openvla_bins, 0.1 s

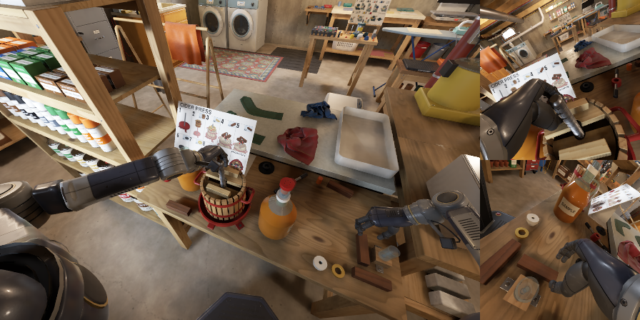R 466 264 647, -4 76 65, -94 -25 23, 48, tips 15 15 124, 24 78 125, 6 79 125, -10 40 66, -22 39 60. L -64 27 661, 32 54 78, -28 84 -46, 12, tips 14 -35 123, 23 -59 124, 6 -63 125, -10 -43 56, -22 -41 51. Base. Camera 1493, 0 -68 -74

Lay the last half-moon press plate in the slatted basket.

128 128 128 128 128 128 128 128 128 128 128 128 128 128 128 128 128 128 128 128 128 128 128 129 131 131 129 127 1 128 128 128 128 128 128 128 128 128 128 128 128 128 128 128 128 128 128
